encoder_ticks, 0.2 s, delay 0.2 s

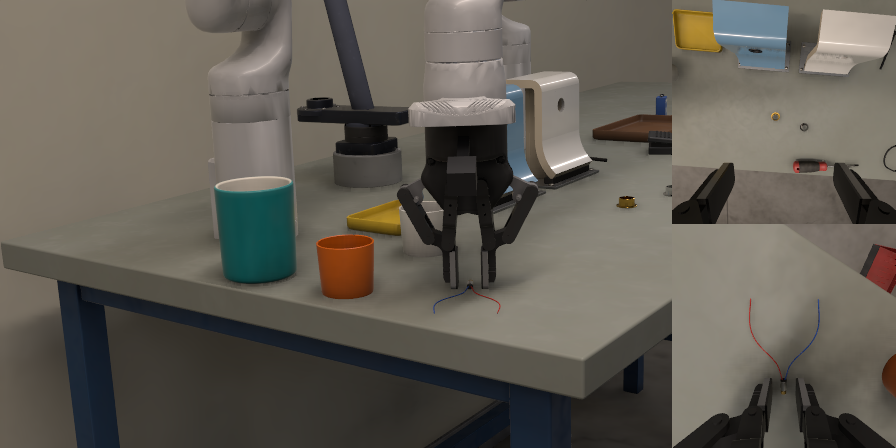R joints -17 34 -4 129 7 17 -58, 378 -407 825, 0 0 -100, -91 -42 0, 22. L joints 45 22 -3 84 1 73 133, 376 -5 1078, 0 0 -100, 0 100 0, 85. Camera 824 -1249 1092, -56 79 -23, 82 57 -5
1856,2438,2004,3514,2126,2242,1389,22,2557,2302,2019,3006,2059,2884,3557,85

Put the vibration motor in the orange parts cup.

1862,2437,2007,3515,2127,2241,1386,6,2557,2302,2019,3006,2059,2884,3557,85
